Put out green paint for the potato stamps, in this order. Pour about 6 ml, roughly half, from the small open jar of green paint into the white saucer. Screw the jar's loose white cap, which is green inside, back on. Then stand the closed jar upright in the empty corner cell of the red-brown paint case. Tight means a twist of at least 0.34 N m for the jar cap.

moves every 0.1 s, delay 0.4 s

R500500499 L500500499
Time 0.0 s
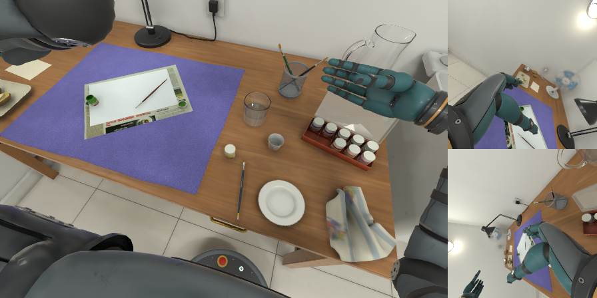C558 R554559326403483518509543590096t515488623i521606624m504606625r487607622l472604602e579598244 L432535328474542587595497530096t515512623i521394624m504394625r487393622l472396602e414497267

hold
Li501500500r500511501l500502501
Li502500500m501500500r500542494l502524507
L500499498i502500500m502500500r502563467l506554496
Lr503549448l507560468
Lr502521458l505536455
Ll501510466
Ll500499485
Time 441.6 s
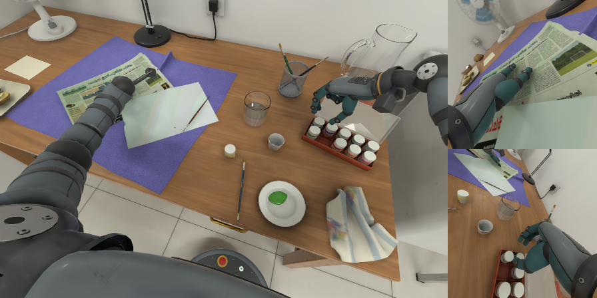C558 R568604340494600502438494578037t515521624i524572625m506572625r490540566l479539559e594567257 L409640384491599514571516431049t569412586i534354593m506343597r477352593l451376582e424585293

L502502496499504500500m499502502
L502502495499507500500
L504502494499509499500t500502502m500503503
L505501493499510499500m501503503
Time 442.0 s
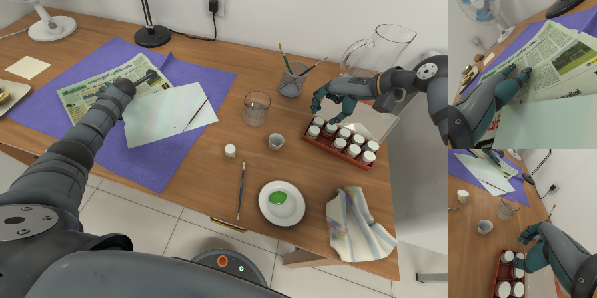C558 R568604340494600502438494578037t515521624i524572625m506572625r490540566l479539559e594567257 L409641385490598514571517432049t569412586i534354593m506342596r477352593l451376582e424585294

L505501493499511500500t501503503
L505502493499511500500m502502504
L505502493498512499500m503502503
L505502493498512499500
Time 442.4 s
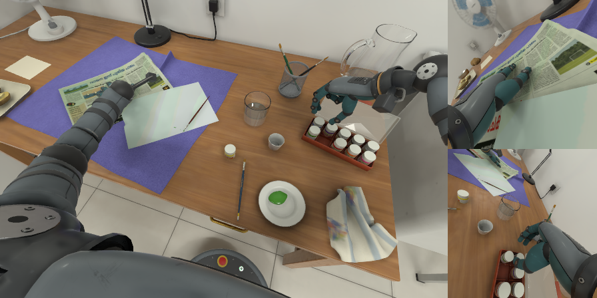C558 R568604340494600502438494578037t515521624i524572625m506572625r490540566l479539559e594567257 L410641384491598516565517426048t568411585i534354593m504342596r477352593l451376582e421586291

L505502494499512500500t503504503
L506503494499512500500
L505503494498511499500
L505503495498510499500t503503501m503501501
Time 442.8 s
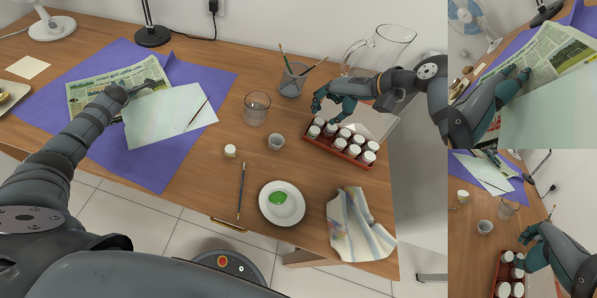C558 R568604340494600502438494578037t515521624i524572625m506572625r490540566l479539559e594567257 L412641382494598517552517417048t567411586i534354593m505342597r477352593l451376582e416585287

L504503495498508500500
L504503496498506500500m503501500
Lt502503500m503501500
Lt501502500m503501499
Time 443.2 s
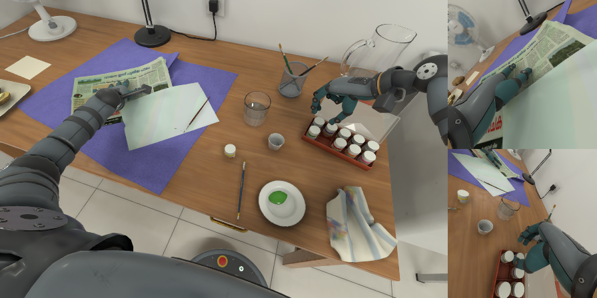C558 R568604341494600502438494578037t515521624i524572625m506572625r490540566l479539559e594567258 L413640381497598518539518410048t568412588i534354593m505344599r477352593l451376582e412583284

Lm503500498
Lm503499496
Lm504498495
L505496493498500500500t501501501m503499496
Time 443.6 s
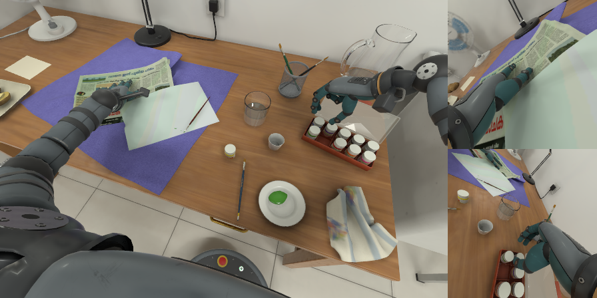C558 R568604341494600502438494578037t515521624i524572625m506572625r490540566l479539559e594567258 L414640380498598519532518407049t569413587i534354593m505344599r477352593l451376582e411583283

L510486487498498500500m500499498e492494497
L521485479499494500500m498501504e491496492
L531492468499490500500t499499500m497502505
L536497463499488500500t498498499m498501503
